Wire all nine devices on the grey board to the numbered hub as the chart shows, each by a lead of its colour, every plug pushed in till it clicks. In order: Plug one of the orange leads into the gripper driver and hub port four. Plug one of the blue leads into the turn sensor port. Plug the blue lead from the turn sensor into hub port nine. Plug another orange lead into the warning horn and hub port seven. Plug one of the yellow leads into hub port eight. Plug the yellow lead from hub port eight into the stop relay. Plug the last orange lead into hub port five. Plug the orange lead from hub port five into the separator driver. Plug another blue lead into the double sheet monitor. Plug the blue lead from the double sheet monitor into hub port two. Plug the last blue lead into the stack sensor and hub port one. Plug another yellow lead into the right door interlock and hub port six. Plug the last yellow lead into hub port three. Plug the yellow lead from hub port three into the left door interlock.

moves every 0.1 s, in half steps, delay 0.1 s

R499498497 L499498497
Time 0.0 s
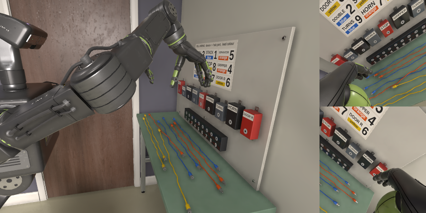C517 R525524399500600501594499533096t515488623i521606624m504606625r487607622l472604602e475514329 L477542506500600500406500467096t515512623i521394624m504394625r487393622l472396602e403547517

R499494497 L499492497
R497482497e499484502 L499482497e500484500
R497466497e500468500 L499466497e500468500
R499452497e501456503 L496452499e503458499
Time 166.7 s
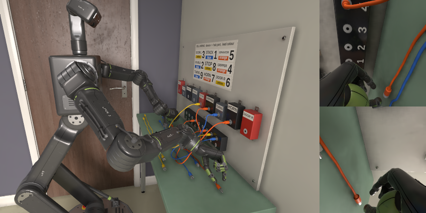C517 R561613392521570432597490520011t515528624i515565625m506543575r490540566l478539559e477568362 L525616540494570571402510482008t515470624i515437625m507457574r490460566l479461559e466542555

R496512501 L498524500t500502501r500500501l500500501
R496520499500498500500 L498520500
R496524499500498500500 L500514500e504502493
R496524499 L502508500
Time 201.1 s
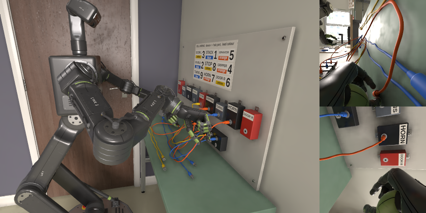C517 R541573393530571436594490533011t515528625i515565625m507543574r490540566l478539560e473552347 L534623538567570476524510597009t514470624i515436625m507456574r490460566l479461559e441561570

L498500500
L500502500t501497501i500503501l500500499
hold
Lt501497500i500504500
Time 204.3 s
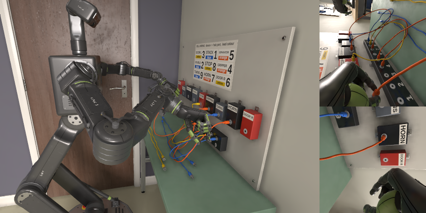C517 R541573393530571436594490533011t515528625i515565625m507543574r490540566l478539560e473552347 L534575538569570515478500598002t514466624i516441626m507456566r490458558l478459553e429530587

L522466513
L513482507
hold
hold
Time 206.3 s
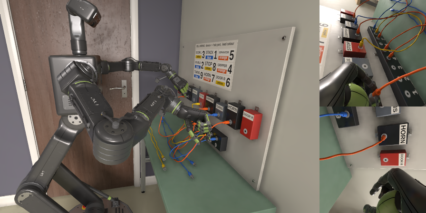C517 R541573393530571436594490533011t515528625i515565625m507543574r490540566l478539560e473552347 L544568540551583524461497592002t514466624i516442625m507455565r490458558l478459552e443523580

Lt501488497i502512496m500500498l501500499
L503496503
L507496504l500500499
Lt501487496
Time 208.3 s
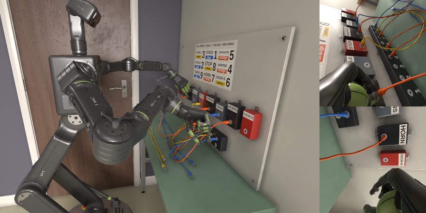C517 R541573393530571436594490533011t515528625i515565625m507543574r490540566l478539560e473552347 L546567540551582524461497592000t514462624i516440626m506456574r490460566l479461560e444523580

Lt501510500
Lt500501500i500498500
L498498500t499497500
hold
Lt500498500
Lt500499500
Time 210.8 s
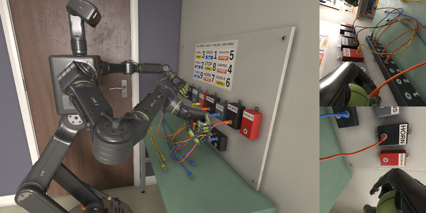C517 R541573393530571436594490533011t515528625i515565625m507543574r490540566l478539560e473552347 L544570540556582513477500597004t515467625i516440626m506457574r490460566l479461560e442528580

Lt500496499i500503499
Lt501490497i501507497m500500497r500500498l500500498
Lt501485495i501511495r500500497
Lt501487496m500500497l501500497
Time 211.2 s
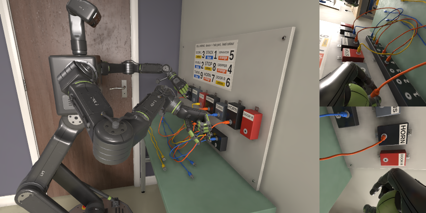C517 R541573393530571436594490533011t515528625i515565625m507543574r490540566l478539560e473552347 L544570540556582513477500597002t515466624i516442625m506456573r490460565l479461559e442528580

Li502512496m500500497r500500497
Lm500500497r500500497l501499497
Lm500500497r500500497
hold
Lm500500497r500500497l500500498
Lt501491498i501509497m500500498r500500498
Lt500497499i500503499m500500501r499500500l501500500
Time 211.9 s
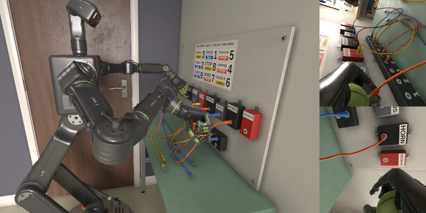C517 R541573393530571436594490533011t515528625i515565625m507543574r490540566l478539560e473552347 L544570540556582513477500597002t515466624i516442625m506456567r491460559l479460554e442528580

Lt500501500i500499500r500500502l500500501
Lt500503500i500497500
Lt500504500i500496500l500500501
hold
Li499496500m500500501r500500501l500500501
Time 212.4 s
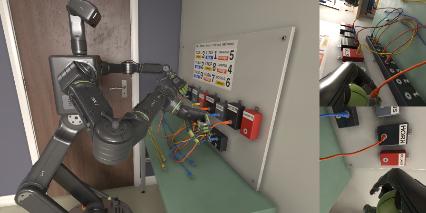C517 R541573393530571436594490533011t515528625i515565625m507543574r490540566l478539560e473552347 L544570540556582513477500597007t515470624i516439625m507456569r491460560l479460555e442528580

Lm500500502r500500502l500500502
Lt500501500m500501503r499499503
Li500499500m500501503r499499503l500500502
Li500499500m500500502r500500502l500500502
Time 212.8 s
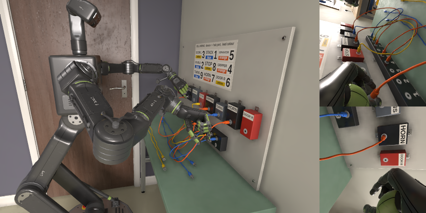C517 R541573393530571436594490533011t515528625i515565625m507543574r490540566l478539560e473552347 L544570540556582513477500597010t515471624i515436625m507457571r490460563l479460557e442528580

Lm500500502r500500502
Lr500500502l500500501
hold
L496496501l500501501
Lt500495500i500504500l501501501
hold
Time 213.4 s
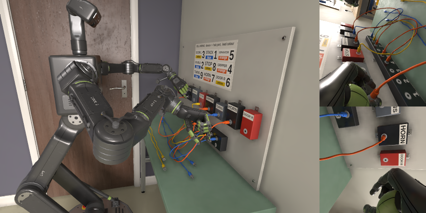C517 R541573393530571436594490533011t515528625i515565625m507543574r490540566l478539560e473552347 L544570540556582513477500597010t515471624i515435625m507457574r490459566l478461559e442527580

L498496500i500504500
Lt500496500i500504500
Lt500496500i500504500
Lt500501500i500505500
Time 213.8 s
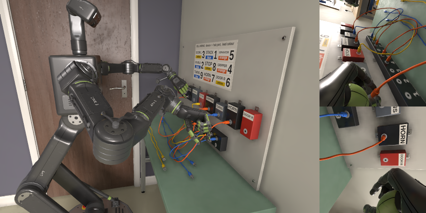C517 R541573393530571436594490533011t515528625i515565625m507543574r490540566l478539560e473552347 L544570541556582513477500597003t515467624i515440626m507457574r490459566l479461559e442527581

Lt501497499i501504499
Lt501491497i502508497m500499498r500500497l500500498
Lt501486495i502511495m500500497
Lm500500497r500500497l501500497
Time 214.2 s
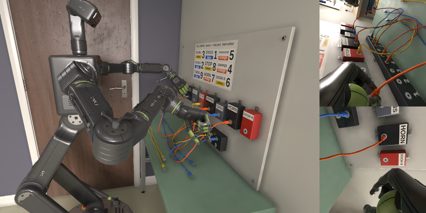C517 R541573393530571436594490533011t515528625i515565625m507543574r490540566l478539560e473552347 L544570540556582513477500597002t515466624i516441625m507456573r490459565l479461558e442527581

Lt501487496i501511496m500500497r500500497
Li502512496m500500497r500500497l501499497
Lm500500497r500500497
Lt502485495i503515495m500500497r500500497l500500498
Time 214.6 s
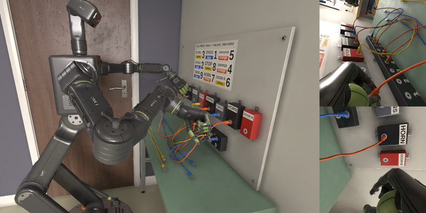C517 R541573393530571436594490533011t515528625i515565625m507543574r490540566l478539560e473552347 L544570541556582513477500597001t515465624i516441625m507456569r490460561l479460555e442527581

L498494500t503477491i504523490m500500497l500500498
L500492500t503475490i504525489m500500497r500499497l500500498
L502492498m500500497l500499498
L508492502m500499498e511490494
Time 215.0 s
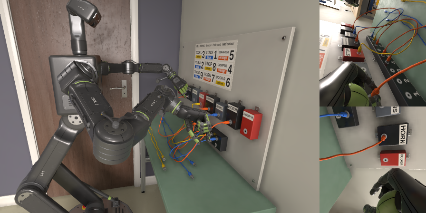C517 R541573393530571436594490533011t515528625i515565625m507543574r490540566l478539560e473552347 L544570541555582513477500597000t516465624i517442625m507456565r490459558l479460553e442527580

L513494505t503474489m500499498r499499499l500499499e516490491
L519496506502500498500t502474489l500499499e517500489
L521496509
L519498508t500475489r500499499
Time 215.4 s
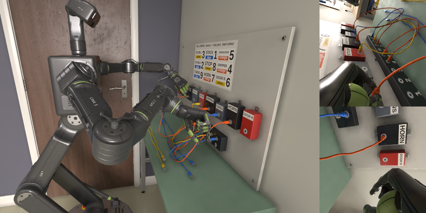C517 R541573393530571436594490533011t515528625i515565625m507543574r490540566l478539560e473552347 L546569541555582514477499597001t518464624i517442625m507455563r490458557l478459551e444526579

hold
L511496506
hold
hold
L503498503
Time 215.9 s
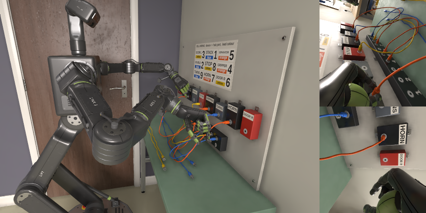C517 R541573393530571436594490533011t515528625i515565625m507543574r490540566l478539560e473552347 L546569541555583513477499597001t518464624i517442625m507455563r490458556l478459551e445526579

L498498502t498481493i502519492
Lt500494498i501507498
Lt501501500i500499500
Lt501503500i501497500
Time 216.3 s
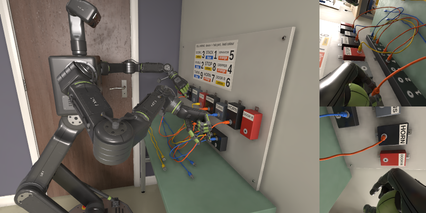C517 R541573393530571436594490533011t515528625i515565625m507543574r490540566l478539560e473552347 L546569541555582514477499597002t518465624i517441625m507455563r490458556l478459551e444526579

L500498500t500504500i500495500
Lt498505500i499495500m500501505r500500503l500501504
Lt498504500m500502507r500501504l500502504
Lt498503500m500502508r500502507l501502508
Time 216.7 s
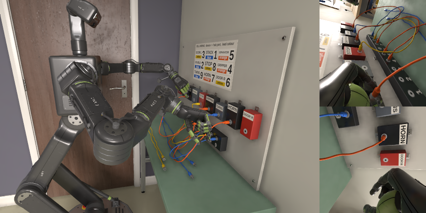C517 R541573393530571436594490533011t515528625i515565625m507543574r490540566l478539560e473552347 L546569541556582514477499597009t517470624i516435626m507456565r490458558l478459553e444526579

Li499500500m499500506r500500504l500501506
L492496498t499500501m499499504r500500503l500500506
L486494497m500500502r500500502l500500506
L479488495t499500500m500499502l501500502
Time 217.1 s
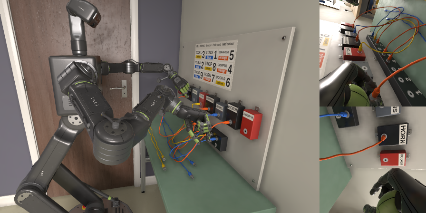C517 R541573393530571436594490533011t515528625i515565625m507543574r490540566l478539560e473552347 L545569541556582514477499597011t516472624i515434626m506457573r490459563l478461560e444526580

L471482494r500500502l501500499
R497502503 L455478490r500501501
R499510506 L439478487500498500500r500501501l500500498
R500516510 L428478482500490500500e450478524
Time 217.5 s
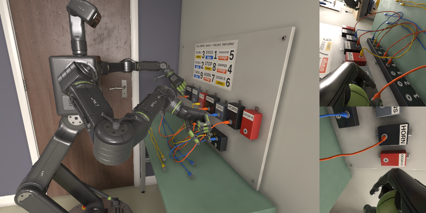C517 R541574393530571436594490533011t515528625i515565625m507543574r490540566l478539560e473552347 L538566539556582514477499597011t515472624i515435626m506456574r490460565l479461560e439525582

R499520512500498500500 L424478483500478498500
R499524512500496500500 L432486491503470497500
R501528515500496500500 L446496504503466497500
R502528517500496500500 L459502518501462496500
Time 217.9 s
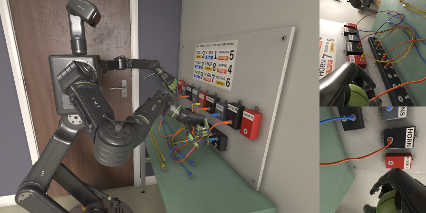C517 R542579396531571436593491534011t515528625i515565625m507543574r490540566l478539560e473554349 L523562537554580525461498592011t515472624i515435626m506456574r490460566l479461560e427520588

R502532519500494500500 L467508530501462496500
R502536519500494500500 L472512535503462497500
R500536518500494498500 L475512538503464497500
R500536516500494498500 L475512538503464497500
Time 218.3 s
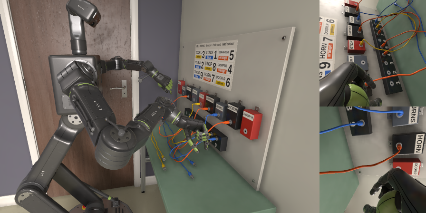C517 R543586400533571438592491538011t515528625i515565625m507543574r490540566l478539560e473558351 L517564544548578540437499578011t515472624i515435626m506456574r490460566l479461560e420521590

R501538515500494500500 L475512538503462495500
R501538515502494500500 L478510536503462495500
R499540512502494500500 L477512538503462495500
R499540512500494500500 L477512538503464495500
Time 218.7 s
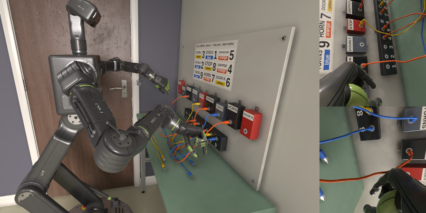C517 R543595404536571439590490542011t515528625i515565625m507543574r490540566l478539560e472562353 L512567553538576553418500558011t515472624i515435626m506456574r490460566l479461560e416524590

R501540515 L477512538503464497500e500502502
R500538518500496500500 L477512538503462497500e502500498
R498534520500494500500 L477512538503464495500
R496528528500494498500 L477514538503464495500
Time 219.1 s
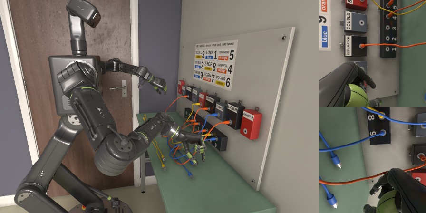C517 R544604407537571440589491545011t515528625i515565625m507543574r490540566l478539560e472566355 L507570562524574563406502533011t515472624i515435626m506456574r490460566l479461560e415525591

R495524532500496498500 L479516538503462497500
R494518538 L484520535503464497500
R496514538 L489528532503464497500
R495510540e515516532 L496536526503464497500
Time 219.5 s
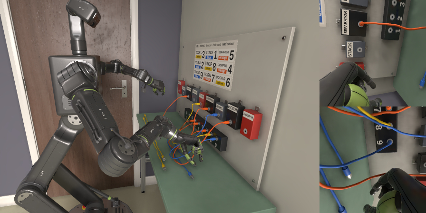C517 R543609414539571441588490547011t515528625i515565625m507543574r490540566l478539560e472571360 L502574570509572569400505507011t515472624i515435626m506456574r490460566l479461560e417527590

R493510540 L504544517503464495500
R494508536 L512558513503468495500
R495508534 L516576512503472497500e556532477
R496506530 L520590513502484498500e545532479
